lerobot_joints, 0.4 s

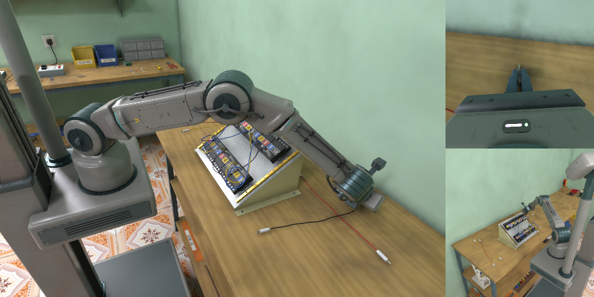R joints 36 66 1 62 63 37 -97, 753 -342 16, 69 18 -70, 25 -97 0, 7. Torso joints 484. Base. Camera 124 -675 564, 35 76 -55, 91 -41 1
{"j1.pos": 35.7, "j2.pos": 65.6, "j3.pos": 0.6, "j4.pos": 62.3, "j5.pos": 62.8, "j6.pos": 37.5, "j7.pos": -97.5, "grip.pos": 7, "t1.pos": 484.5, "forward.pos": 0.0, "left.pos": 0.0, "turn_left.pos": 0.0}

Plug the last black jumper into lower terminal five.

{"j1.pos": 34.7, "j2.pos": 61.8, "j3.pos": -1.5, "j4.pos": 64.5, "j5.pos": 60.6, "j6.pos": 38.8, "j7.pos": -93.6, "grip.pos": 0, "t1.pos": 484.5, "forward.pos": 0.0, "left.pos": 0.0, "turn_left.pos": 0.0}
